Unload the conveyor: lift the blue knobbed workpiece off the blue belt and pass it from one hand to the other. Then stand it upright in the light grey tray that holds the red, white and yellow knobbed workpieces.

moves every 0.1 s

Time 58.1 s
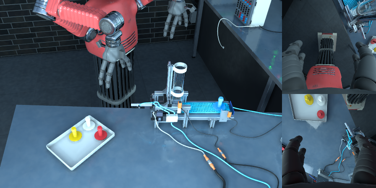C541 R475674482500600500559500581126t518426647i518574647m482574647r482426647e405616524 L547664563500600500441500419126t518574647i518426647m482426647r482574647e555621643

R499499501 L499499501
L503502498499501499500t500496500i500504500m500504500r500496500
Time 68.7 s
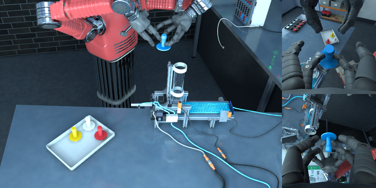C541 R515651518550582528452500588046t518469647i518531647m482531647r482469647e407623518 L528656525426553459451500587126t518575646i518430648m482485649r482515649e562656624

R516508510e513497498
R518507511e514497498
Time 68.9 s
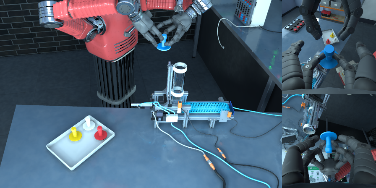C541 R518653520550582528451500587046t518469647i518531647m482531647r482469647e409622518 L528656525426553458451500587126t518575646i518430648m482485649r482515649e562656625

R516507510500500500500
R513505508
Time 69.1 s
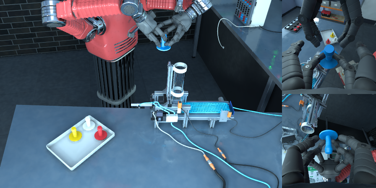C541 R522655522550582528451500587046t518469647i518531647m482531647r482469647e412621517 L528656525426553458451500587126t518575646i518430648m482485649r482515649e562656625

R510503507
R506501505
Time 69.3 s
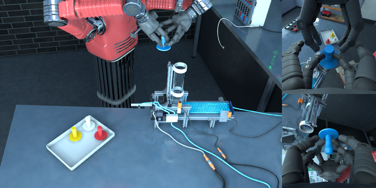C541 R524655523550582528451500587046t518469647i518531647m482531647r482469647e414621518 L528656525426553458451500587126t518575646i518430648m482485649r482515649e562656625

R502500503
R500499501
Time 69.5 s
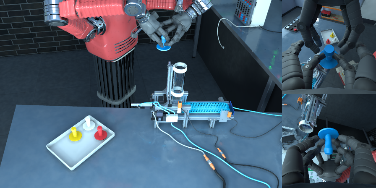C541 R524655523550582528452500587046t518469647i518531647m482531647r482469647e414620518 L528656525426553458451500587126t518575646i518430648m482485649r482515649e562656625

hold
hold
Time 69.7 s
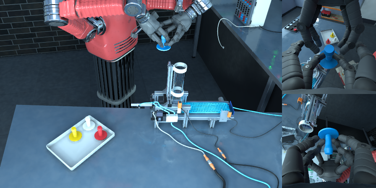C541 R524655523550582528452500587046t518469647i518531647m482531647r482469647e414620518 L528656525426553458451500587126t518575646i518430648m482485649r482515649e562656625

Rm500491501r500509501
Rm500493502r500507502
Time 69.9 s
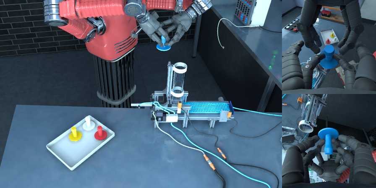C541 R524656523550582528452500587046t518469647i518531647m482530647r482470647e414620518 L528656525426553458451500587126t518575646i518430648m482485649r482515649e562656625

R499499501m500492502r500508502
Rm500490501r500510501
